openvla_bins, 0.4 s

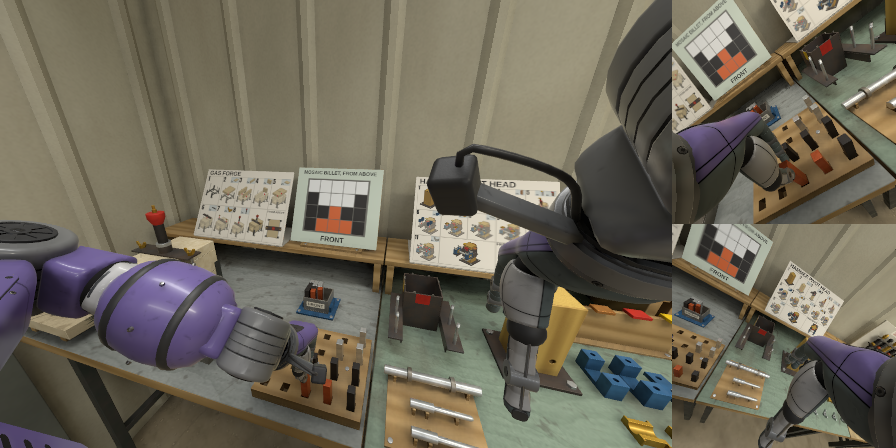R 163 112 213, 0 94 34, 49 -30 82, 96, tips 15 -12 123, 21 106 124, 4 106 125, -13 107 122. L -60 289 445, 1 92 38, -23 38 -90, 2, tips 15 -34 124, 16 -58 125, 6 -44 71, -10 -40 63. Base. Camera 1281, 0 -94 -34

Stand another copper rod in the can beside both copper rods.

128 128 128 128 128 128 255 128 128 128 128 128 128 128 128 128 128 128 128 130 76 135 130 125 130 0 128 128 128 128 128 128 128 128 126 128 128 126 128 128 128
